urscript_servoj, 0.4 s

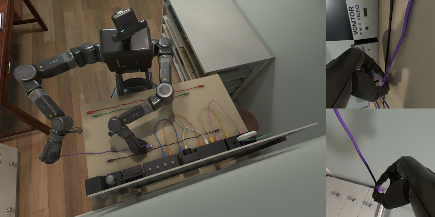R joints 124 60 -116 99 37 -71 27, 633 -465 58, 11 -77 -63, 99 14 0, 6, tips 14 32 124, 15 62 125, 6 45 63, -11 43 56, -22 42 51. L joints 104 -5 -97 66 38 -108 46, 635 40 21, 0 78 -63, -100 1 0, 8, tips 15 -30 124, 16 -61 126, 6 -45 65, -10 -42 58, -22 -41 52. Torso joints 131. Base. Camera 863 45 997, -42 12 -90, 15 99 6
servoj([2.1571, 1.0448, -2.0168, 1.7254, 0.6403, -1.2391, 0.4659]) # right
rq_move(238) # right
set_thumb([0.014, 0.032, 0.124]) # right
set_index([0.015, 0.062, 0.125]) # right
set_middle([0.006, 0.045, 0.063]) # right
set_ring([-0.011, 0.043, 0.056]) # right
set_little([-0.022, 0.042, 0.051]) # right
servoj([1.8232, -0.0831, -1.6988, 1.1432, 0.6622, -1.8882, 0.7954]) # left
rq_move(234) # left
set_thumb([0.015, -0.030, 0.124]) # left
set_index([0.016, -0.061, 0.126]) # left
set_middle([0.006, -0.045, 0.065]) # left
set_ring([-0.010, -0.042, 0.058]) # left
set_little([-0.022, -0.041, 0.052]) # left
set_torso([0.131])
set_base([0.000, 0.000, 0.0000])

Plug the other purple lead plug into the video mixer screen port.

servoj([2.1701, 1.0544, -2.0097, 1.7348, 0.6524, -1.2257, 0.4352]) # right
rq_move(255) # right
set_thumb([0.016, 0.045, 0.121]) # right
set_index([0.017, 0.050, 0.122]) # right
set_middle([0.006, 0.045, 0.064]) # right
servoj([1.8385, -0.0665, -1.6909, 1.1787, 0.6642, -1.8880, 0.7797]) # left
rq_move(255) # left
set_thumb([0.016, -0.043, 0.120]) # left
set_index([0.018, -0.048, 0.122]) # left
set_middle([0.007, -0.045, 0.063]) # left
set_ring([-0.010, -0.043, 0.056]) # left
set_little([-0.022, -0.042, 0.051]) # left
set_base([0.000, 0.000, 0.0003])
